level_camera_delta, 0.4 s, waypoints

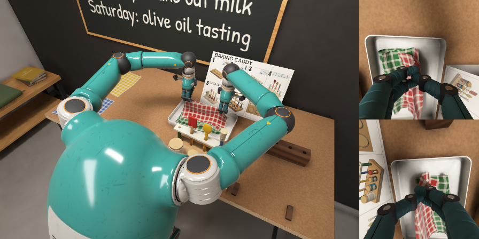R 223 715 770, 5 100 9, -46 10 -88, 0, tips 0 1 142, 12 0 142, -12 11 147. L 50 714 863, 5 100 8, 47 -10 88, 0, tips 0 -5 140, 12 -9 145, -12 -6 144. Base. Camera 828, 0 71 70, 100 0 0

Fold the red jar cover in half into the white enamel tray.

R490475485500500500500t500518488i500490494m500477488 L491475484500500500500t500484489i500516492m500514492 B500501500
